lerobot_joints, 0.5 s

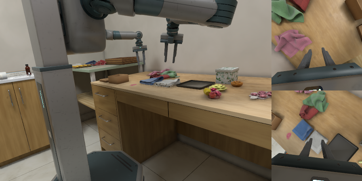R joints 69 46 -71 122 75 -81 43, 553 -139 890, 17 30 -94, 52 -84 -18, 40. L joints 83 41 -88 69 85 -83 -87, 738 357 848, 4 -2 -100, -90 43 -4, 45. Torso joints 666. Base. Camera -282 -832 962, 60 77 -23, 77 -63 -9
{"right_j1.pos": 69.4, "right_j2.pos": 45.8, "right_j3.pos": -71.1, "right_j4.pos": 121.8, "right_j5.pos": 75.3, "right_j6.pos": -80.6, "right_j7.pos": 42.6, "right_grip.pos": 31, "left_j1.pos": 82.6, "left_j2.pos": 40.7, "left_j3.pos": -87.8, "left_j4.pos": 69.3, "left_j5.pos": 85.4, "left_j6.pos": -82.8, "left_j7.pos": -86.9, "left_grip.pos": 35, "t1.pos": 666.4, "forward.pos": 0.0, "left.pos": 0.0, "turn_left.pos": 0.0}

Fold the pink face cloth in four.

{"right_j1.pos": 69.4, "right_j2.pos": 45.8, "right_j3.pos": -71.1, "right_j4.pos": 121.8, "right_j5.pos": 75.3, "right_j6.pos": -80.6, "right_j7.pos": 42.6, "right_grip.pos": 31, "left_j1.pos": 80.0, "left_j2.pos": 36.6, "left_j3.pos": -88.1, "left_j4.pos": 64.6, "left_j5.pos": 84.6, "left_j6.pos": -80.7, "left_j7.pos": -98.8, "left_grip.pos": 35, "t1.pos": 666.4, "forward.pos": 0.0, "left.pos": 0.0, "turn_left.pos": 0.0}
